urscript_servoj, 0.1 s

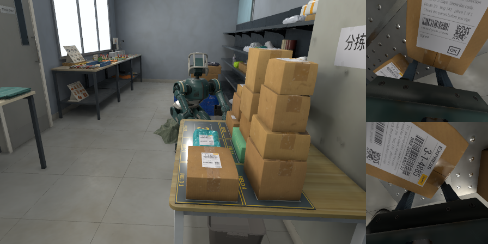R joints 55 6 -118 39 86 -47 -11, 460 -128 188, -2 -5 -100, 83 -56 1, 63. L joints 54 -3 -121 38 70 -45 -13, 472 66 188, 16 10 -98, -96 -22 -18, 44. Torso joints 22. Base. Camera 2155 -1315 1307, -83 45 -34, 47 88 3
servoj([0.9603, 0.1068, -2.0607, 0.6879, 1.5075, -0.8188, -0.1978]) # right
rq_move(108) # right
servoj([0.9379, -0.0441, -2.1153, 0.6573, 1.2241, -0.7828, -0.2271]) # left
rq_move(153) # left
set_torso([0.022])
set_base([0.000, 0.000, 0.0000])

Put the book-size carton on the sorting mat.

servoj([0.9799, 0.1090, -2.0607, 0.7435, 1.5005, -0.8183, -0.1894]) # right
rq_move(120) # right
servoj([0.9621, -0.0476, -2.1249, 0.7005, 1.2321, -0.7817, -0.2045]) # left
rq_move(152) # left
